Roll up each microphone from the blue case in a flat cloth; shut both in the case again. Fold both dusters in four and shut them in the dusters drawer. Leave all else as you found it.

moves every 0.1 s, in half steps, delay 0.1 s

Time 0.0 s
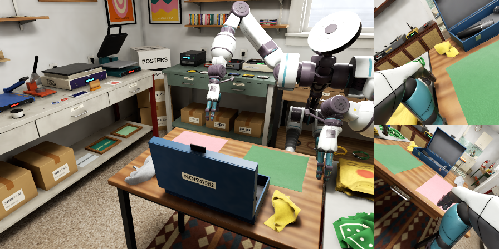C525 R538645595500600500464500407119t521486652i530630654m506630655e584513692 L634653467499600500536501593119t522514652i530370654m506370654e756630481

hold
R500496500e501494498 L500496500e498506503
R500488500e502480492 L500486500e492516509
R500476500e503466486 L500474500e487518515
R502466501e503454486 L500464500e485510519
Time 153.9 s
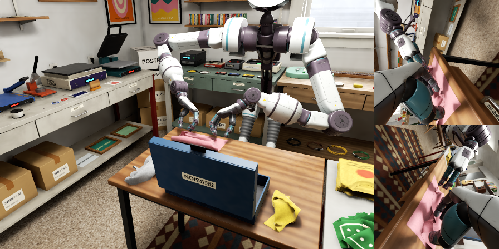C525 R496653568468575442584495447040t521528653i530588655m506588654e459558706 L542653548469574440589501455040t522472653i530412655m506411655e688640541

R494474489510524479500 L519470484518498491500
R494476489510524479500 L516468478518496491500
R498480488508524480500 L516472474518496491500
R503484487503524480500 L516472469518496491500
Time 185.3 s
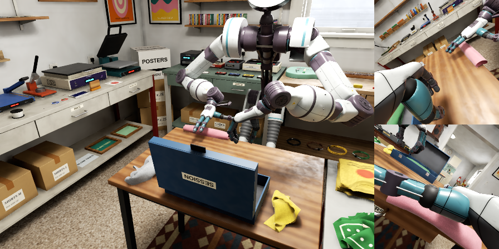C525 R525666571484594469457465417119t654502540i537675622m506686629e495623716 L560635497500600501596500471040t522472653i530412655m506411655e688613516

R483476468507500496500
R483478466509500495500
R482468464516500492500
R481458463523500488500
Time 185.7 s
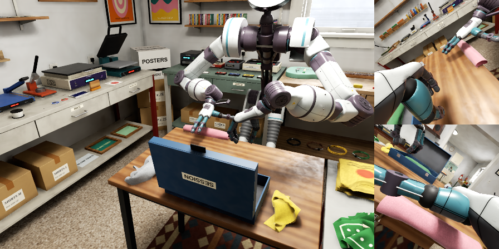C525 R522662566486595473456470415119t654502540i537675623m506686629e492624708 L560635497500600501596500471040t522472653i530412655m506411655e688613516

R481448463528500485500e451496406
R483446466530500484500e456496401
R484448470528500485500e465498406
R487456475524500485500
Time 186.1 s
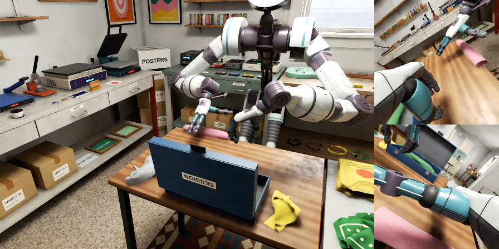C525 R519653560494599490454489412119t654502540i537675623m506686629e484624691 L560635497500600500596500471040t522472653i530412655m506411655e688613516

R491468482517500489500
R494478489512500494500
hold
R499496498
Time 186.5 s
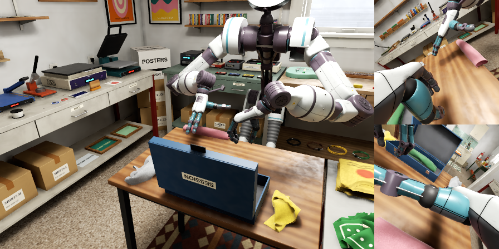C525 R517647557502600504454504411119t654502540i537675623m506686629e480625678 L560635497500600501596500471040t522472653i530412655m506411655e688613516

hold
hold
Rt499497505i499498502
Rt488486538i497489511m500492507
Rt462478572i495473522m500479516
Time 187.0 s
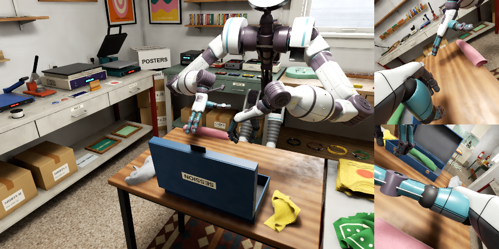C525 R517646557502600505454505411119t654501541i537674623m506686629e480625677 L560635497500600501596500471040t522472653i530412655m506411655e688613516

Rt428481585i494463525m499460521
Rt398495569i496473516m499459517
Rt407507538i498481509m500472509
Rm500484502
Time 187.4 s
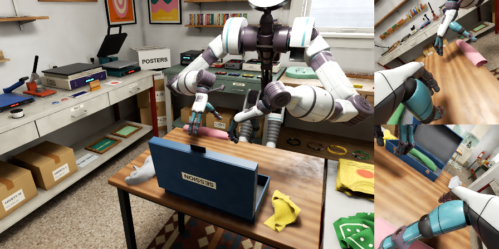C525 R517646557502600505454505411119t579476638i530638650m506646652e480625677 L560635497500600501596500471040t522472653i530412655m506411655e688613516

Ri500496502
hold
R501500502t498504501i500494501m500496500
R502502504499500498500t499507502i500492501m500493501
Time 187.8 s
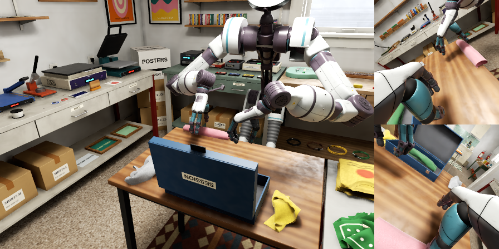C525 R517646557502600505454505411119t522486652i530629654m506630654e480625677 L560635497500600501596500471040t522472653i530412655m506411655e688613516

R503506510498500496500t499509501i500491500m500491500
R506510517496500493500t500511500i500496498m500490500
R509512522494500492500t500511500i500498498m500490500
R512514528493500490500t500509500i500497499m500495500
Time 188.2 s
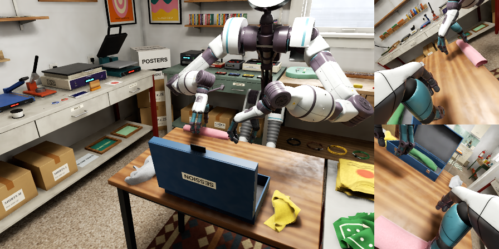C525 R518647558505600503454505411101t521497653i530616656m506620654e480624681 L560635497500600501596500471040t522472653i530412655m506411655e688613516

R513514529493500490500t500504500i500496500m500495500
R513516529494500492500t500503500i500496500m500496500
R512520528495500494500i500499500m500499500
R510524524495500498500t500508500i500496500m500498500
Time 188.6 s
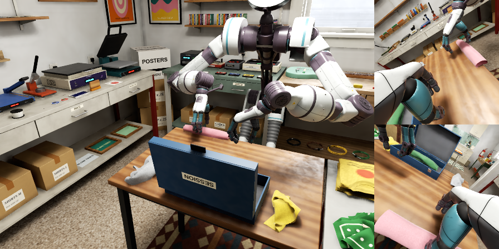C525 R521650564511599499455504411087t522505653i530612655m506612654e481622691 L560635497500600501596500471040t522472653i530412655m506411655e688613516

R509528518496500502500t500499500i500501500m500499500
R508532512498500505500t500505500i500496500m500496500
R505532506500500509500t500497500i500500499m500499500
R504530503502500508500i500500499
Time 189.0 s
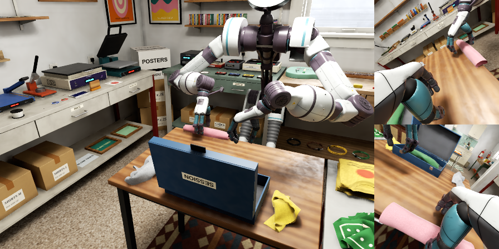C525 R523655567510599496455501411082t521508653i530610655m506610654e483621698 L560635497500600501596500471040t522472653i530412655m506411655e688613516

R503524501504500507500i500502500
R500516500
R500510500
hold
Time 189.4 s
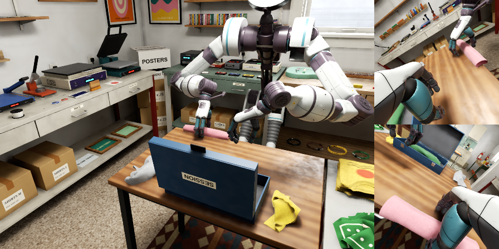C525 R523660568506600498455501411084t521506653i530611654m506610654e486624698 L560635497500600501596500471040t522472653i530412655m506411655e688613516

hold
hold
Rt500501500i500498500m500498500
Rt500504500i500494500m500495500
Rt500508500i500491500m500492500
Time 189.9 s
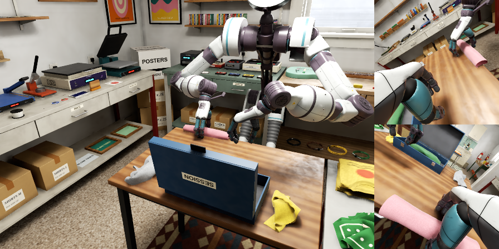C525 R523661568505600498455501411082t521506653i530609654m506609654e486624698 L560635497500600501596500471040t522472653i530412655m506411655e688613516

Rt500510500i500490500m500490500
Rt500510500i500490500m500489500
Rt500510500i500490500m500489500
Rt500509500i500489500m500489500
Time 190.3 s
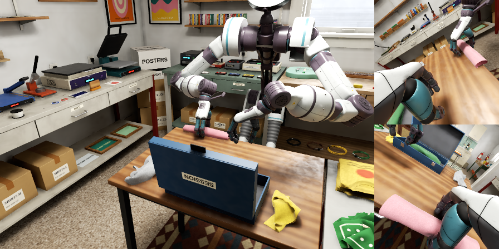C525 R523661568505600498455501411058t522518653i530597655m506596655e486624698 L560635497500600501596500471040t522472653i530412655m506411655e688613516

Rt500509500i500489500m500489500
Rt500510500i500489500m500489500
Rt500510500i500489500m500490500
Rt500511500i500495500m500494500
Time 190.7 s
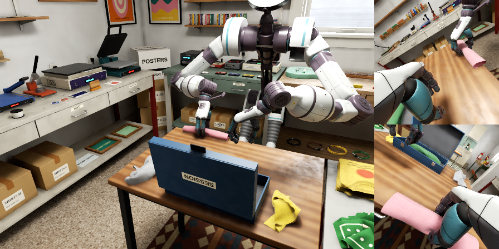C525 R523661568505600498455501411035t522527654i530583655m506583655e486624698 L560635497500600501596500471040t522472653i530412655m506411655e688613516

Rt500500499m500498499
Rt501513497i500491498m500493498
Rt501521495i500486496m500490497
Rt502528493i500482495m500489496
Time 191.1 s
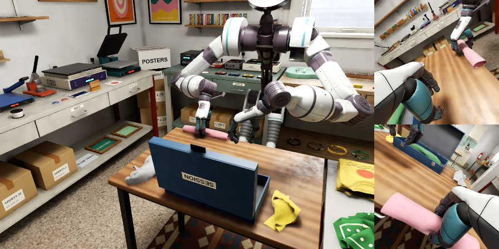C525 R523661568505600498455501411034t521527654i530581655m506581656e486624698 L560635497500600501596500471040t522472653i530412655m506411655e688613516

hold
hold
hold
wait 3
R499498498
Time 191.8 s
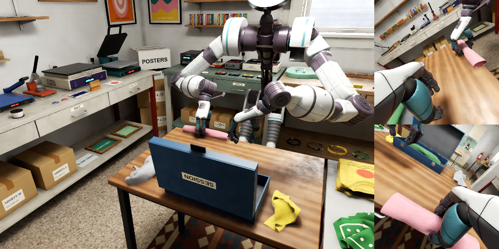C525 R523661568505600498455501411033t521526654i530580655m505581655e486624698 L560635497500600501596500471040t522472653i530412655m506411655e688613516

R498496496501502502500
R496494493
R496492488
R493490486498500501500e492500484
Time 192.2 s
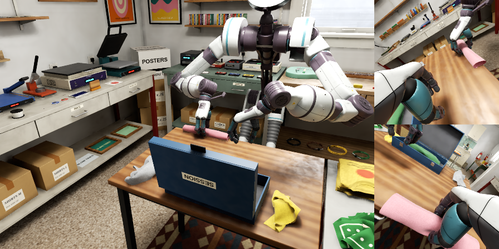C525 R522660567505600498454500411033t521526654i530580655m505581655e486625697 L560635497500600501596500471040t522472653i530412655m506411655e688613516

R494488483e491500482
R494488483e494502480
R494488483
R493490481
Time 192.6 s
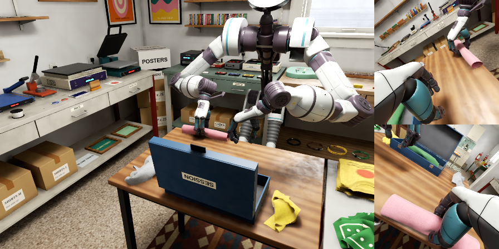C525 R521658563504600497454500411033t521526654i530580655m505581655e485625693 L560635497500600501596500471040t522472653i530412655m506411655e688613515

R493490481
R494492483
R495492487
R495494491
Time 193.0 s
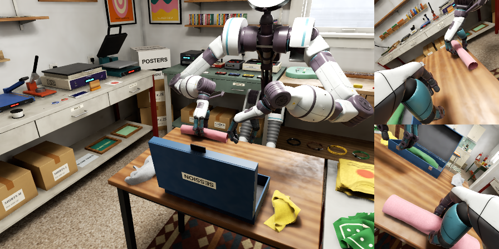C525 R520657560504600497454500411033t521526654i530580655m505581655e484626690 L560635497500600501596500471040t522472653i530412655m506411655e688613516

R497494495
hold
hold
hold
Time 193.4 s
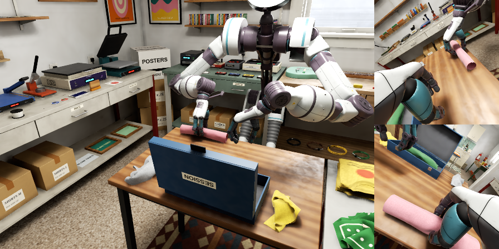C525 R519656559504600497454500411033t521526654i530580655m505581655e484627688 L560635497500600501596500471040t522472653i530412655m506411655e688613516

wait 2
R499496494 L505498497
R498492483 L510496493500498500500
R497484468 L521492485500494500500
R497478454 L528490476500490500500
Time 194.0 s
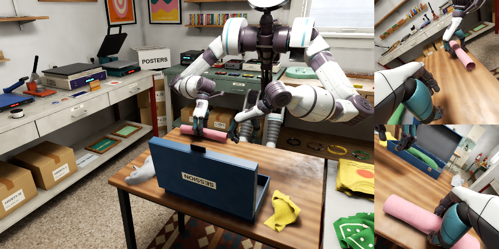C525 R519655557504600497454499411033t521526654i530579655m505581655e484627687 L561635496500600501596500471040t522472653i530412655m506411655e688613516

R499476442 L538486469500488500500
R502474434502500499500 L543486466500488500500
R507474431 L545484465500488500500
R511474429 L547484465500486500500
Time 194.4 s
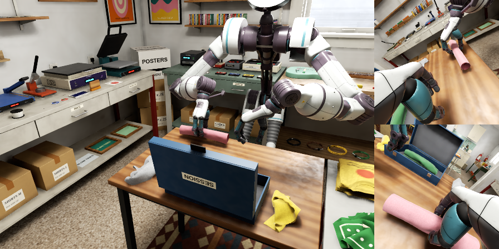C525 R519651547505600498454500411033t521526654i530579655m505581655e485631674 L568632491500600501598500478040t522472653i530412655m506411655e695611516

R515478429 L545482465500486500500
R520480429 L545482465500488500500
R522482430 L546484467500488500500
R524484429502502499500e519506414 L545484465500486500500
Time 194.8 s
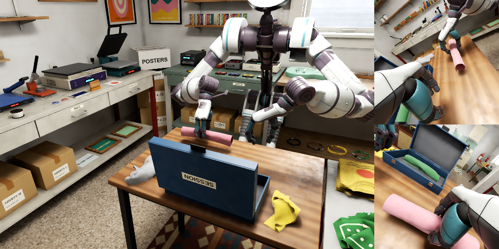C525 R522647533505600498454501411033t521526654i530579655m505581655e489635656 L577629484500600501599500487040t522472653i530412655m506411655e702608517

R524484429 L545484465500486500500
R524482429 L542482465498488501500
R525486431 L542484463498488501500
R524484429500500500500 L539482462499488503500
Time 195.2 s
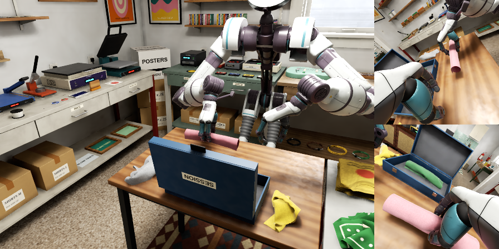C525 R526644518505600500453502412033t521526654i530579655m505581655e493636639 L586626477499600500600501496040t522472653i530412655m506411655e710605518

R526484428 L536480461499486503500
R524482429 L534480458498486505500
R524484429500500500500 L531480455498488505500
R520486429500502500500 L528480454499488507500
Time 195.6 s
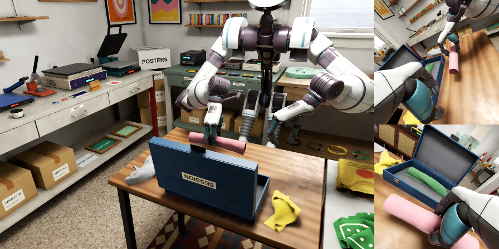C525 R532641504506600500453503412033t521526654i530579655m505581655e499636623 L593622469497600500600503505040t522472653i530412655m506411655e715602519

R515486429500502500500 L524478454498488510500
R511490429e519480436 L522480451498488510500
R507492427500500500500e516476440 L521478449497490511500
R503494427e517476442 L519476450497488511500
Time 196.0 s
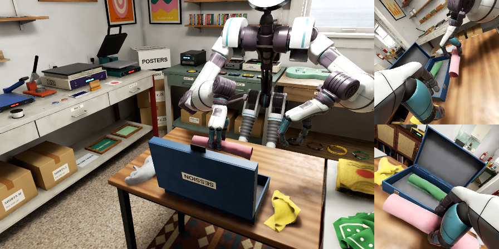C525 R535639490506600501452504412033t521526654i530579655m505581655e504633609 L598618459491600499599509514040t522472653i530412655m506411655e718601520

R495496426 L519476450497488511500
R492500428499502498500 L519478450497488513500
R488500425 L518476448497488513500
R489500427500500500500 L517478451497488511500
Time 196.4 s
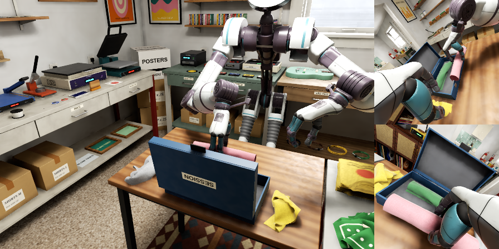C525 R534639475506600502452505412033t521526654i530579655m505581655e508628598 L602613449484599496596517521040t522472653i530412655m506411655e720600521

R487500432500500500500 L516480453497490511500
R489500443 L514484461497492508500
R492500459 L510488472498494505500
R496498475 L505490484498496505500
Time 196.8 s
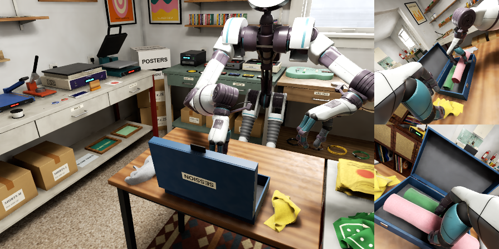C525 R532639461507600503452506413033t521526654i530579655m505581655e512622588 L605609439477597493593524527040t522472653i530412655m506411655e720600521

R497498490 L503494492499496503500
hold
R500498500
hold
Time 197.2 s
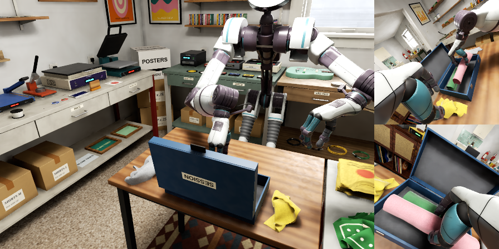C525 R532639458507600502452505413033t521526654i530579655m505581655e513621585 L606607437475597492592526530040t522472653i530412655m506411655e720599520

hold
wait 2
L501500502
hold
hold
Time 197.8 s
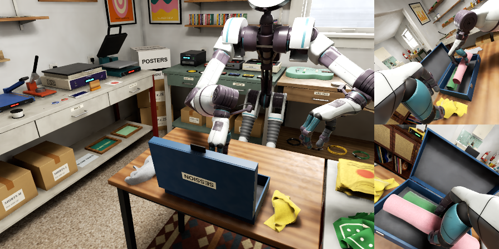C525 R532639458507600502452505413033t521526654i530579655m505581655e513621585 L606608437475597492592526530040t522472653i530412655m506411655e720600521

hold
R500502500
R500506500
R500512500
R501516502
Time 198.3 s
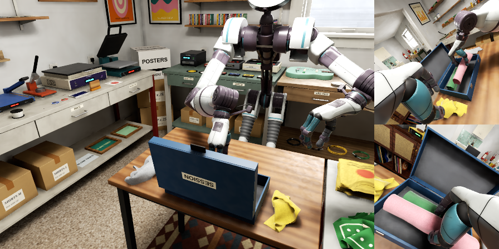C525 R532640458507600502452505413033t521526654i530579655m505581655e513622586 L606608437475597492592526530040t522472653i530412655m506411655e720600521

R501522502e497504506
R501526502 L500500500
R498528501
R501528502
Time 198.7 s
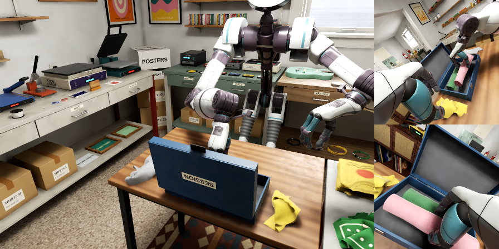C525 R532645458507600502452505413033t521526654i530579655m505581655e513623587 L606608437475597492592526530040t522472653i530412655m506411655e720600521

R500528500
R499526498
R498526496500502500500
R497526495
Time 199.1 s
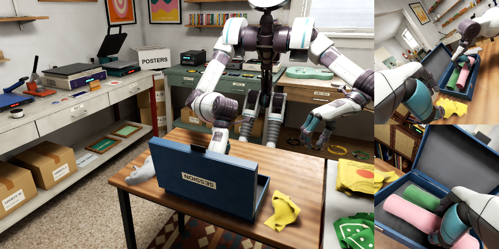C525 R532650458507600502452505413033t521526654i530579655m505581655e514625588 L606608437475597492592526530040t522472653i530412655m506411655e720600521

R497526495
R498520496
R498514496
R499508498
